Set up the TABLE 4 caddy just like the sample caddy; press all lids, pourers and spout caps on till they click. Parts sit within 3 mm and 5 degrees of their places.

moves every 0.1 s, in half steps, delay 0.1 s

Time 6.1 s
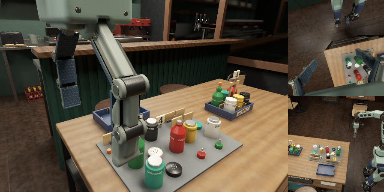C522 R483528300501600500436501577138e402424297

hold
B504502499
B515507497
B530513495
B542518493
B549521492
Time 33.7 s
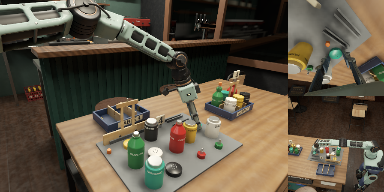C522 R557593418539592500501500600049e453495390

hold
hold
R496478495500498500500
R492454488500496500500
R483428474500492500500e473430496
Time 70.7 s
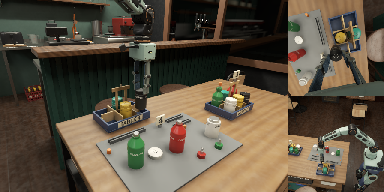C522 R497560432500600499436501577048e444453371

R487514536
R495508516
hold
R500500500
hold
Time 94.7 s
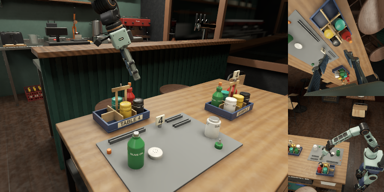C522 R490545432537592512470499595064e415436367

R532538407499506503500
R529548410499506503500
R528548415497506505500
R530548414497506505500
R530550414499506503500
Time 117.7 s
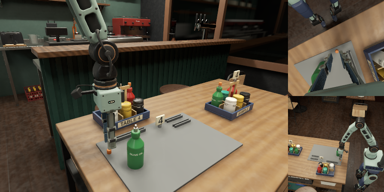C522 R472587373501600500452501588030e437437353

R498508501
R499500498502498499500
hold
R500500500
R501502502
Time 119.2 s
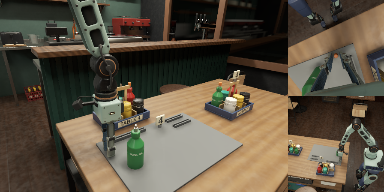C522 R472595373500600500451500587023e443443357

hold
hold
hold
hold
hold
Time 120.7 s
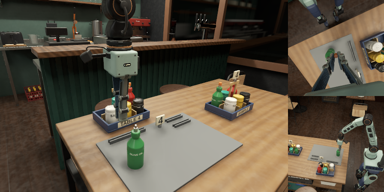C522 R485557366501600500451500587013e425428339

R551502475
R538518481
R520516489
hold
hold
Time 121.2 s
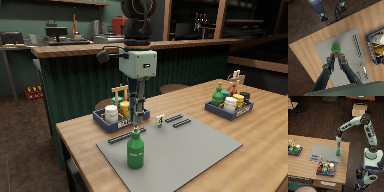C522 R495558361500600500451500587013e431430339

hold
R503510501
R503520501
R502524499
R500524500
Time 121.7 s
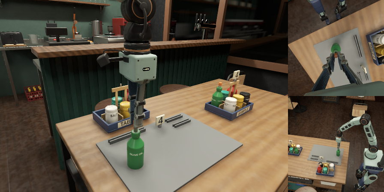C522 R495560361500600500451500587013e433431340

R500522500
R500522500
R500522500
hold
R500510500
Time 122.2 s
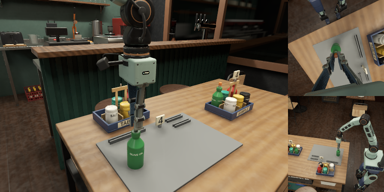C522 R495562361501600500451500587013e434432340

R500498500
R500482500
R500466500
R500462500
R500470500
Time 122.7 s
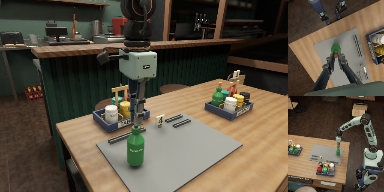C522 R495557361501600500451500587013e432431339

R501480502
R500492500
hold
hold
hold
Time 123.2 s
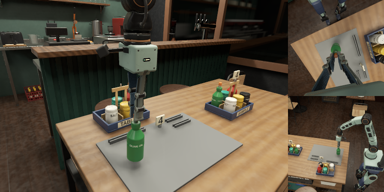C522 R495554361500600500451500587013e430429338

hold
R493482511
R483466525
R465454547
R449454563
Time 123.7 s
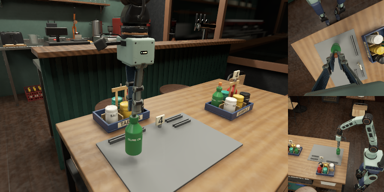C522 R493549365501600500451500587013e427428338

R437458571
R431464571
R429466570
R427466571
R429466572502500499500
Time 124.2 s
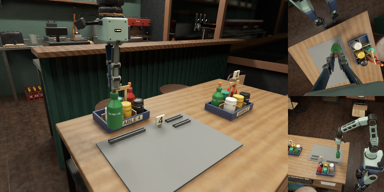C522 R475539384501600500451501587013e416425336

R432468575
R437470582
R445474588
R459486594
R470496599
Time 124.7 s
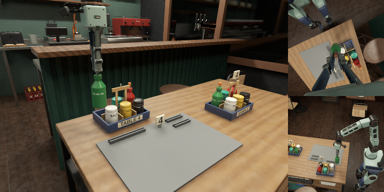C522 R458531407502600500451501587013e411425339

R485508595
R497520585502498499500
R504548564
R508570542
R506566523
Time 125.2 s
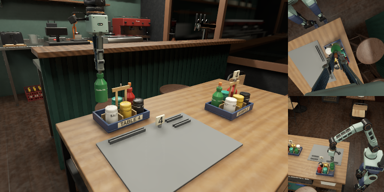C522 R455537428501600500451501587013e418431356

R504550513
R503524503
R502506499
hold
hold
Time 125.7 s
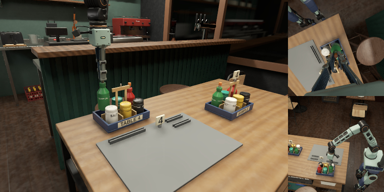C522 R456548431502600501450500587013e421435362

R500502500
R499518498
R499534498
R497546499
R498548501
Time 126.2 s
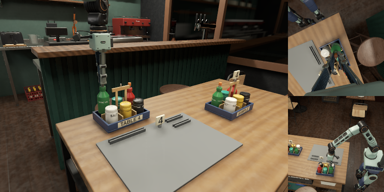C522 R456553431502600501450500587013e422436363

R500538500
R500524500
R499510498
R499502498502500499514
hold
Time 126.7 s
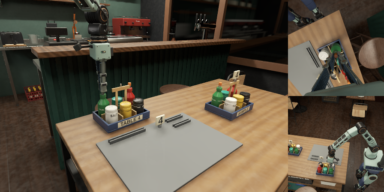C522 R456561431502600501450500587013e424439367

hold
hold
R500500500
hold
hold
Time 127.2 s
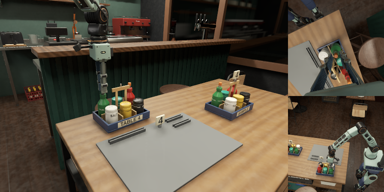C522 R456561431502600501450500587028e424439366

R500482500
R504464501500500500497
R522450497500500500497
R543446490498498501500
R568454484
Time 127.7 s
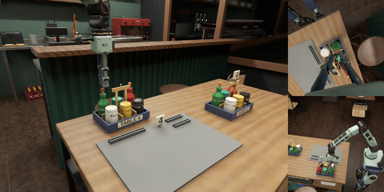C522 R459553431502600501450500587025e423437364

R588468479500496500500
R594492477501494502500
R596512477
R588534479498496501500
R584550480
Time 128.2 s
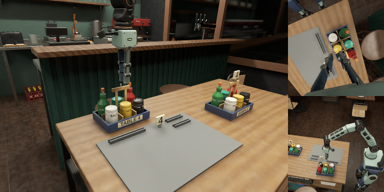C522 R480548425501600501447499585025e432439362

R580558482499496498500
R580560482
R580560482502496499500
R578562482502496499500
R574564482
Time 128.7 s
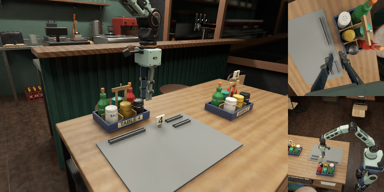C522 R505565419500600500444500583025e447452366

R566564484499498498500
R549554488
R529540492500498500500
R512518498
hold
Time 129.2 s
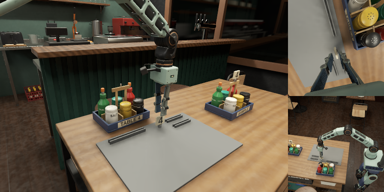C522 R518579416499600499442500582025e459465368

R499498503501500497500
hold
R500500500
R500504500
R500518500
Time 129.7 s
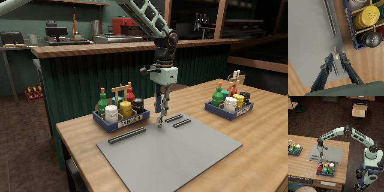C522 R518579416501600500442500582025e459465368

R500536500
R500544500
R500540500
R500522500
hold
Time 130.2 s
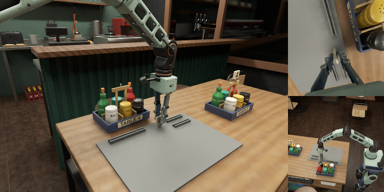C522 R518588416500600500442500582025e461470369

hold
R500500500500500500475
hold
hold
hold
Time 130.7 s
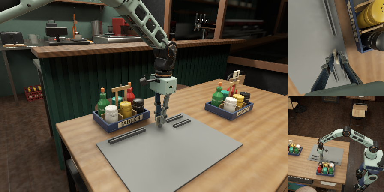C522 R518589416500600500442500582013e461470369

hold
hold
hold
hold
R500484500
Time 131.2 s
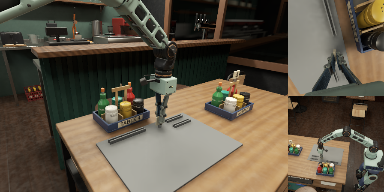C522 R518589416500600500442500582006e461470369

R496468501
R482448508
R465438516500498500500
R451430523
R442430523498498501500
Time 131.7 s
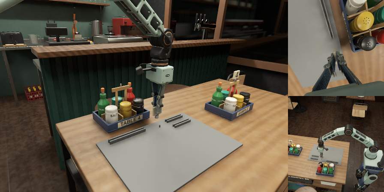C522 R513577418501600500441500581006e457463368

R435428528
R434430528499496503500
R434430528
R434432528500498500500
R434434528500498500500
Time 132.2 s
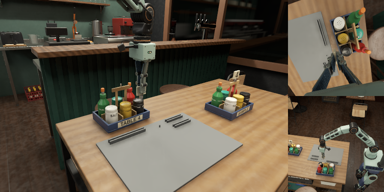C522 R496557426501600500440500580006e444450367

R434434528
R437448525499498503500
R443466525499496503500
R453490522
R465508516
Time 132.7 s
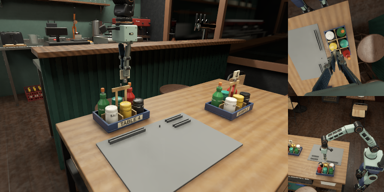C522 R479544434501600500438500578006e433442365

R482510508
hold
R500500500
hold
R500502500
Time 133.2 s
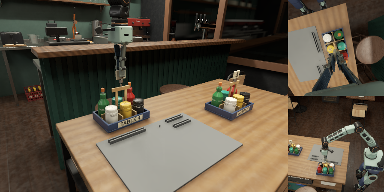C522 R475545435500600500438500578006e431442366

R500506500
R500510500
R500512500
R500512500500498500500
R500508500
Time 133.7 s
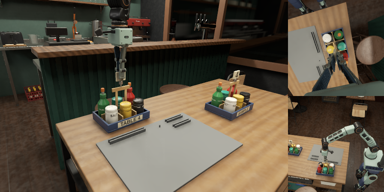C522 R475547435500600500438500578006e431442367

hold
hold
R500504500
R500508500499500498500
R500512500
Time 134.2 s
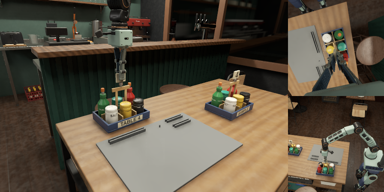C522 R475549435500600500437500578006e432443367

R500512500
R500508500
R500504500500500500515
hold
hold
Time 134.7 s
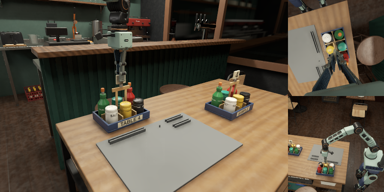C522 R475550435501600500437501578010e432443368

hold
hold
hold
R500486500
R500468500
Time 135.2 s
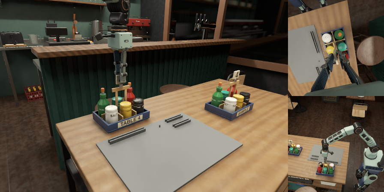C522 R475551435501600500437501578022e432443368

R497450499
R494440494500500500540
R484436478500500500540
R475434462500500500540
R468446449500500500540
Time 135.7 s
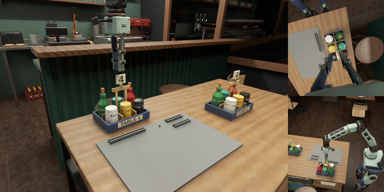C522 R473535432501600500437501578034e428438363

R466464448500500500539
R471486457
R480502471
R491506484
hold
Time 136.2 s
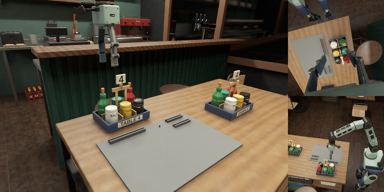C522 R465530421502600501437501578079e420430351

hold
hold
hold
hold
hold
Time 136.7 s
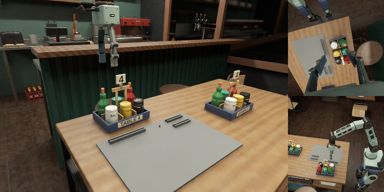C522 R465530421501600500437501578079e420430351

hold
hold
hold
hold
hold
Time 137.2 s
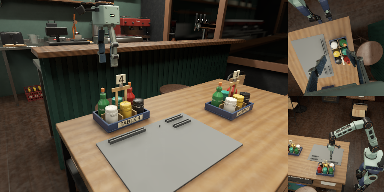C522 R465530421501600500437501578079e420430351

hold
hold
hold
hold
hold
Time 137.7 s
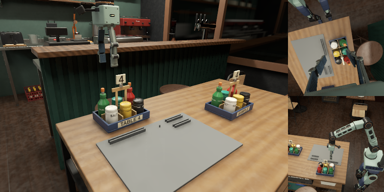C522 R465530421501600500437501578079e420430351

done
